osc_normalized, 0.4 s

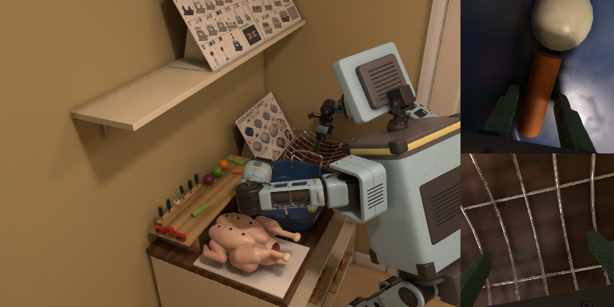R 656 -170 87, 12 7 -99, 50 -86 0, 110. L 496 326 18, 11 5 -99, -86 -50 -12, 40. Base. Camera -703 1115 1097, 76 -42 -49, -52 -85 -7

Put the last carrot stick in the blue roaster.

[0.000, 0.000, 0.000, 0.000, 0.000, 0.000, -1.00, 0.016, -0.003, 0.300, 0.000, 0.002, -0.013, 0.24, 0.000, 0.000, 0.000]
